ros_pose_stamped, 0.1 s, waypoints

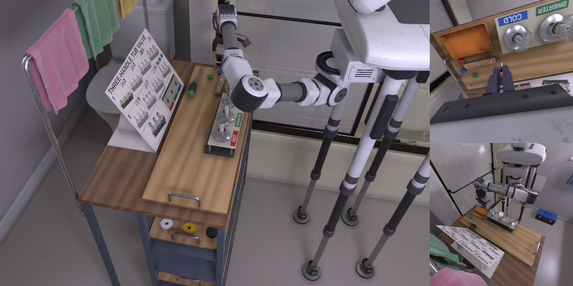R 604 -181 189, 0 0 -100, 21 98 0, 8. Camera 663 1103 1096, -2 -69 -72, -100 1 2
pose: {position: {x: 0.6039, y: -0.1806, z: 0.1889}, orientation: {x: 0.104, y: 0.995, z: -0.001, w: 0.001}}
gripper: {position: 0.0078}

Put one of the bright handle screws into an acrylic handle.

pose: {position: {x: 0.6047, y: -0.1399, z: 0.2119}, orientation: {x: 0.104, y: 0.995, z: 0.001, w: -0.001}}
gripper: {position: 0.0051}
